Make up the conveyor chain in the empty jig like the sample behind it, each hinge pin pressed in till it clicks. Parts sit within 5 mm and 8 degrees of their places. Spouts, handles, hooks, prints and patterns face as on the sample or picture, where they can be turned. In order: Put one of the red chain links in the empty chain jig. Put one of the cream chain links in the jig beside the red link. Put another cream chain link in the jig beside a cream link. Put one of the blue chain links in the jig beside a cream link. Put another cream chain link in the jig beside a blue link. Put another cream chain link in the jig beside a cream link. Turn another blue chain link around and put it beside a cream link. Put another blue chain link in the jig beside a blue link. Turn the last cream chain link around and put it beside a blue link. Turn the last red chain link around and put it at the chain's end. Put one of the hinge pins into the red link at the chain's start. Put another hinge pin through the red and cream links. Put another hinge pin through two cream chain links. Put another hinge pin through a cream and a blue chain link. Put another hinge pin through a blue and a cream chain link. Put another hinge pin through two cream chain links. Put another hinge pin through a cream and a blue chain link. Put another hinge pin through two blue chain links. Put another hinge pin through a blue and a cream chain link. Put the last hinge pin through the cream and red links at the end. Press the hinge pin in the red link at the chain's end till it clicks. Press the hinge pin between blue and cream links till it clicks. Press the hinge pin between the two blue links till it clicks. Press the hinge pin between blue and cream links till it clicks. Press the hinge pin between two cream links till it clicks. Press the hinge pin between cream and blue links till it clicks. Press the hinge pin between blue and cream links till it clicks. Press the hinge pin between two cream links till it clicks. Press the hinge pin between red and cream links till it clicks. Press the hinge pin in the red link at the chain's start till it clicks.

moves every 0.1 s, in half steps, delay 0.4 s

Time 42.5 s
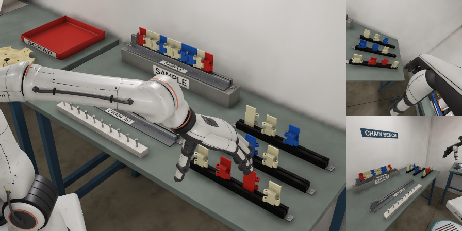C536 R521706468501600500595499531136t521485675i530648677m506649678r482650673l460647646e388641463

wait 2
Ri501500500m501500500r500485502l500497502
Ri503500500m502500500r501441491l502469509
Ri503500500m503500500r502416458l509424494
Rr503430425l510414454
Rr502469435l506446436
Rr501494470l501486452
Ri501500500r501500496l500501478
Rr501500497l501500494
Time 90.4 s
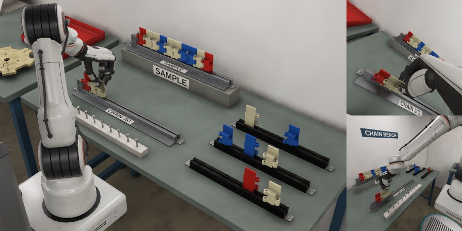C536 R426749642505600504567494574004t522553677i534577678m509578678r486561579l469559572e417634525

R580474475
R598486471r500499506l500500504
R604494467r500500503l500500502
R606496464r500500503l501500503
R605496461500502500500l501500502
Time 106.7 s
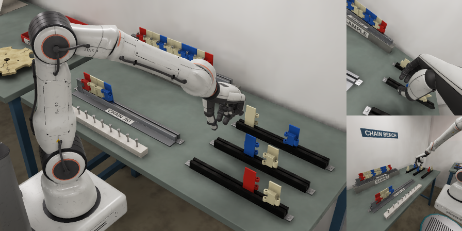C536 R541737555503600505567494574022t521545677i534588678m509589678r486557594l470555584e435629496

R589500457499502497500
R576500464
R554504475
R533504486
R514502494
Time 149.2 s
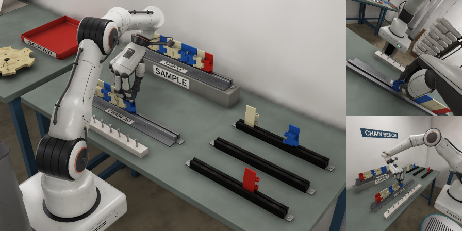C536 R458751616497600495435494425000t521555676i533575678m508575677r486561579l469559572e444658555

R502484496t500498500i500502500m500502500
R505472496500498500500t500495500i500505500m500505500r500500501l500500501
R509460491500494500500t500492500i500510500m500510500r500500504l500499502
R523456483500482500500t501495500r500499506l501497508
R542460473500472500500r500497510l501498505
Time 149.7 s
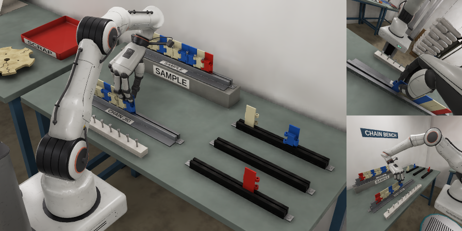C536 R457750616496600495434494425003t521553676i533577678m508577678r486561579l469559572e444657555

R562472461500460500500t501499501l501498508
R576484452498450499500r499499503l501499506
R584492445498442499500r500500503
R587496444498440499500
R589498444497440496500l500500501
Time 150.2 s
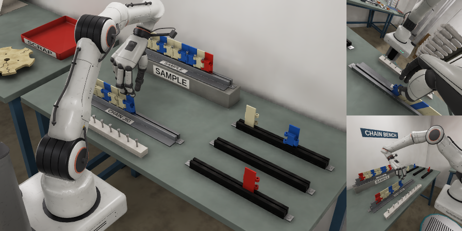C536 R464740612497600495447494415021t521546676i534588678m508587677r486559588l469557578e444653551

R593498446497438496500r500499502
R591498449498440499500
R591498449498440499500
R593498450499440497500
R594496453500440496500
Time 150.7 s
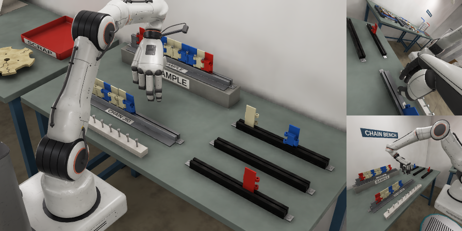C536 R485738599499600495493495400022t522545677i534588678m508588678r486558592l470556584e444648545

R593496454499440497500
R593496457499438497500
R594498460501440498500
R596498461502440496500
R594498464502440496500
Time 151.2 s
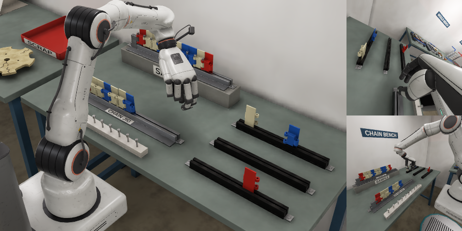C536 R513738586502600496552495415022t522545677i534588678m508588678r486557594l470556584e442638528

R595496467502438496500
R596496470502440496500m501501500
R598498471502442496500
R591498474501444498500
R585498478503448499500
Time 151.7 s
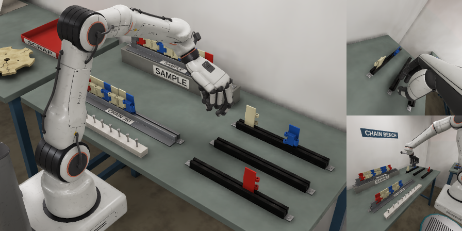C536 R536738577503600497587496451022t522545677i534588678m508588678r486557594l470556584e442634517

R576496482504456497500
R566496483505464496500
R555496486503468495500
R552496487502470496500
R552498487503470499500
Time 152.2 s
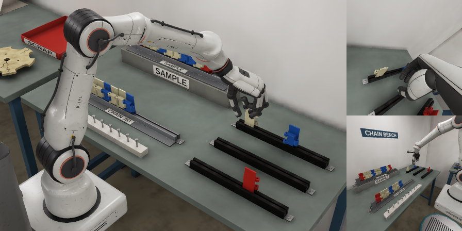C536 R563738570503600499600497507022t522545677i534588678m509589678r486557594l470556584e450634510

R554498488503470499500
R553498490504470497500
R551498489504470497500
R557498487503468499500
R566500488503464499500
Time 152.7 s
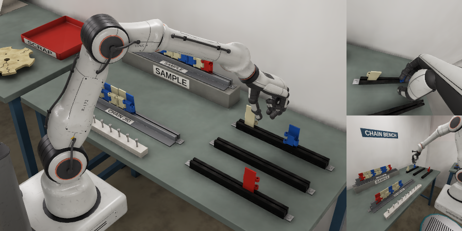C536 R577737567503600501594497534022t522545677i534588678m509589678r486557594l470556584e458637510

R565502489503464499500
R552504492503470499500
R537504495503478499500
R518504496
R504504497501496498500
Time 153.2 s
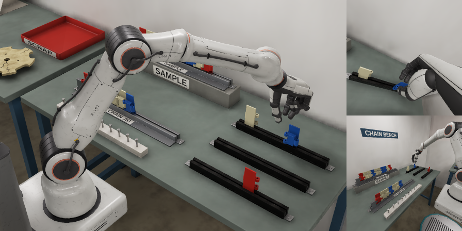C536 R592737564503600502580496561022t522545677i534588678m509589678r486557594l470556584e472645509

R498500499
hold
hold
hold
hold
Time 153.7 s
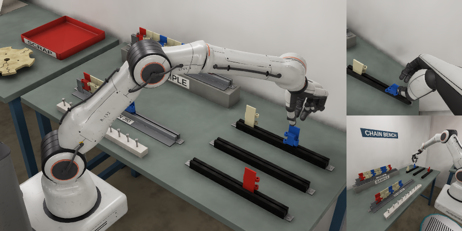C536 R601739563503600503568496573022t522545677i534588678m509589678r486557594l470556584e483654508

hold
R495498502
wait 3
R498508504t500506499i500497500m500496500
R497522505
R497538505i500496500m500496500
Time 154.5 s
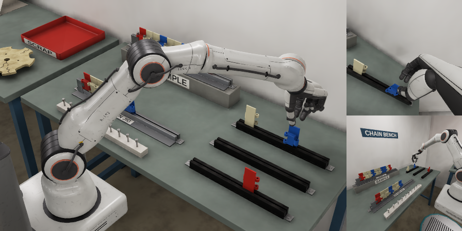C536 R601739563503600503568496573022t522545677i534588678m509589678r486557594l470556584e482654508

R496544503t500503500i500496500m500495500
R497538501t500503500i500496500
R498526499i500496500m500495500
R498512499t500503500i500496500m500495500
Rt499503500i500496500m500495500
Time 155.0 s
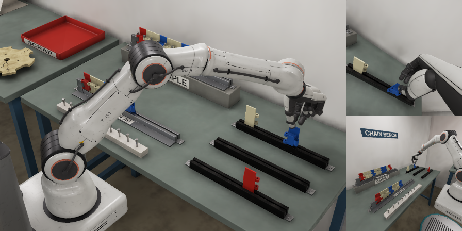C536 R601745564503600503568496573013t522550676i534584678m509584678r486557594l470556584e483655509

Rt499503500i500496500m500495500
Rt500499500i500496500m499500500
Rt500501500i500499500m499499499
Rt501506498i499499499m499497498r500500499l501500499
Rt501511497i499498499m500495498r500500496l501500496
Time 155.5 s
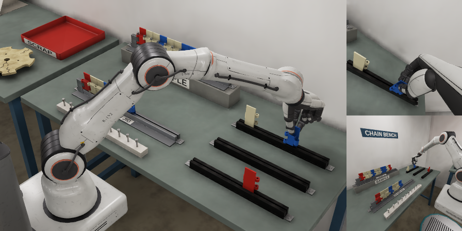C536 R601750564503600503568496573003t521554677i534578678m509577678r486557594l470556584e485656509

Rt501513496i499496498m500493497
Rr500500496l501501496
R498490499i499495498r500500496l501501496
R497482501r500500496
R496468500r500501496l500501497
R494460499r499501496l500501497
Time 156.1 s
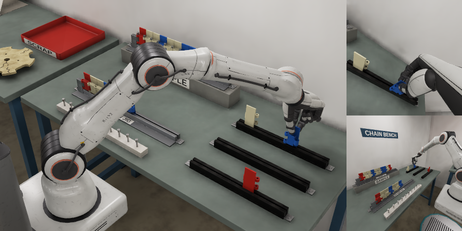C536 R601750564503600503568496573000t522555676i533576678m509576678r486557590l470556581e485656509

R482454504
R467458512r499501496l500501497
R442470519
R419482524
R402492529502500501500r500502498l500501499
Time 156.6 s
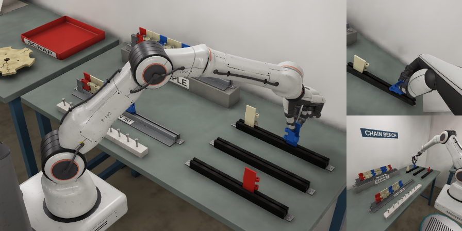C536 R600745564503600503568495573000t522555676i533576677m509576678r486558585l470557576e483655509

R394498532
R389500533500500500500
R389500533r500502499
R391500534
R391500534
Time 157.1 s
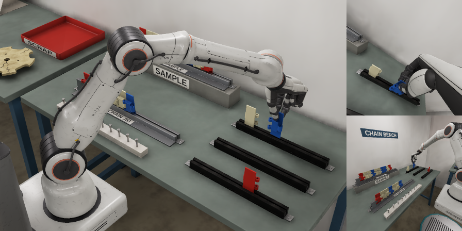C536 R584738570504600504568494573000t522555676i533576677m509576678r486559581l469559573e470643509

R391500534
R392500533
R392500533502500501500
R392500533
R392500533
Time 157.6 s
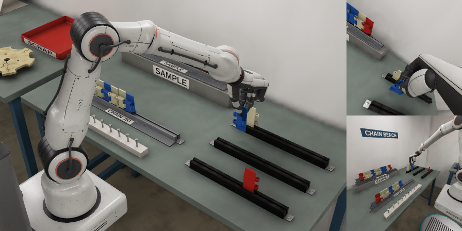C536 R554739579505600504568494573000t522555676i533576677m509576678r486561579l469559572e449633507

R393500533t499511497i499496499
R395500534
R396500533
R396500533
R396502533
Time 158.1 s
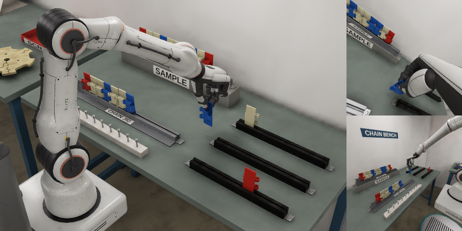C536 R525740589505600505568493573000t522555676i533576677m509576678r486561579l469559572e432629501

R393502533502500501500
R393502533
R399502532
R409504530
R427510522
